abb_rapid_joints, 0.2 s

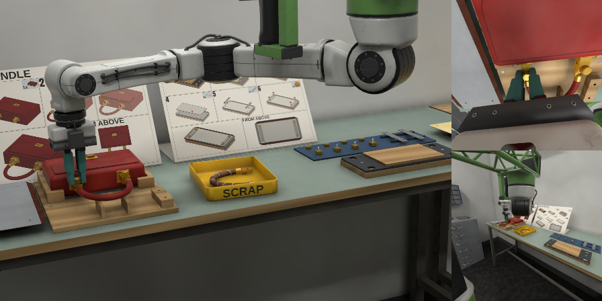R joints -24 88 -91 69 89 -89 -80, 737 521 56, 0 0 -100, -13 -99 0, 14. Torso joints 292. Base. Camera -758 1048 563, 82 -50 -28, -53 -85 -4
MoveAbsJ [-24.4,88.3,-90.7,68.5,88.8,-88.8,-79.7], vmax, fine, tool0;
g_MoveTo 14.4;
Set_torso [291.9];
Set_base [0.0,0.0,0.0];

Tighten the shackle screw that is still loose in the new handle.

MoveAbsJ [-24.4,88.1,-90.7,68.5,88.6,-88.6,-51.2], vmax, fine, tool0;
g_MoveTo 0.4;
Set_torso [294.6];
Set_base [0.1,0.0,0.0];
